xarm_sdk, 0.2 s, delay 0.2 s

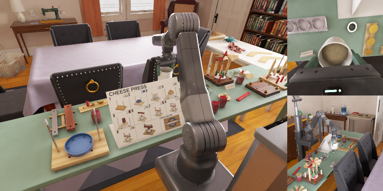R 664 -206 207, 0 0 -100, 0 100 0, 95. Base. Camera -232 375 731, 75 -35 -56, -42 -91 1
arm.set_servo_cartesian([663.7, -205.7, 206.7, -179.8, 0.1, -179.8])
arm.set_gripper_position(737)
base.move(0.0, 0.0, 0.0)

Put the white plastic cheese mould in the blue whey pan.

arm.set_servo_cartesian([644.4, -84.6, 210.9, -179.9, 0.0, -180.3])
arm.set_gripper_position(690)
base.move(-0.1, 0.2, 0.0)
